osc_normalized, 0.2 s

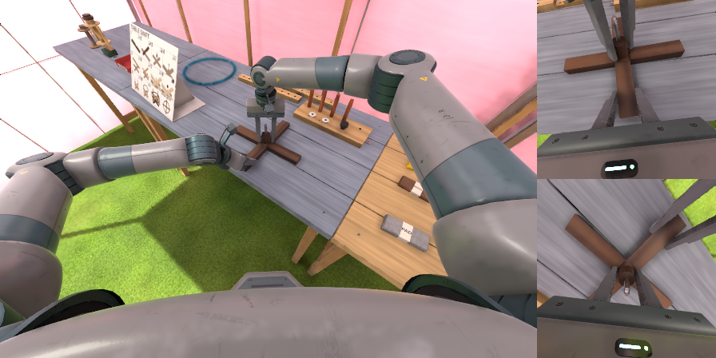R 690 -15 44, 0 0 -100, 4 100 0, 43. L 600 56 22, 51 -40 -76, -61 -79 0, 40. Base. Camera 127 -2 582, 56 -2 -83, -4 -100 0

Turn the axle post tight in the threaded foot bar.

[0.001, -0.001, 0.002, 0.003, -0.002, 0.599, 0.33, 0.000, 0.000, 0.000, 0.000, 0.000, 0.000, 0.54, 0.000, 0.000, 0.000]
